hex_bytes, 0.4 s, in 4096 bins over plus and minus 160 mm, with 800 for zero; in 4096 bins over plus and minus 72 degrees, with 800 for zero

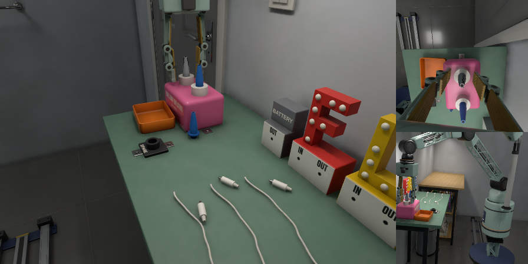R -37 238 744, 0 100 -1, 96 0 27, 66. Camera 369, 0 51 86, 100 1 0

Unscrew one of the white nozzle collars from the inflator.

7FD7FD8188068008039FF
